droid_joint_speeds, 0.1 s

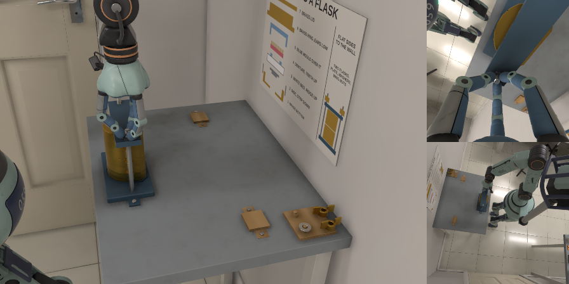R joints 5 3 138 1 32 -7, 295 -26 163, 0 0 -100, 100 1 0, 9, tips 0 -13 146, 10 6 146, -11 5 146. Torso joints 280. Base. Camera 245 -788 605, 24 82 -53, 96 -27 3

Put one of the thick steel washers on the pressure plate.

[0.00, -0.03, 0.00, 0.00, 0.02, 0.00, 0.94, 0.000, -0.080, 0.016, 0.080, 0.045, 0.025, -0.089, 0.048, 0.030, 0.000, 0.000, 0.000, 0.00]
